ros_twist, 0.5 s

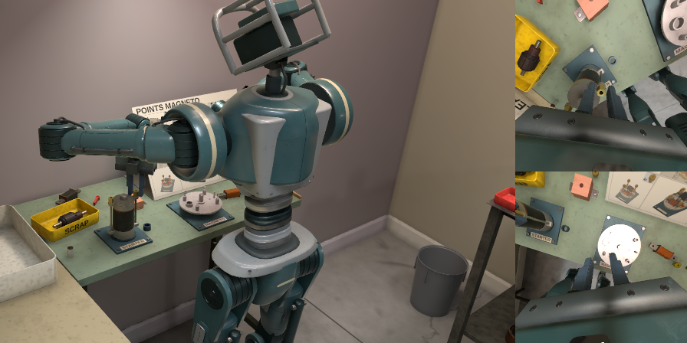R 358 -46 1008, 25 15 -96, 51 -86 0, 30. L 391 156 969, 0 0 -100, -73 -69 0, 22. Base. Camera -1000 974 1891, 65 -61 -46, -64 -76 11

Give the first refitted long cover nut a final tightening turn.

right_twist: {linear: {x: 0.000, y: 0.000, z: 0.000}, angular: {x: 0.00, y: 0.00, z: 0.00}}
right_gripper: {position: 0.030}
left_twist: {linear: {x: -0.001, y: 0.005, z: 0.031}, angular: {x: 0.02, y: 0.00, z: 0.05}}
left_gripper: {position: 0.022}
cmd_vel: {linear: {x: 0.000, y: 0.000}, angular: {z: 0.000}}
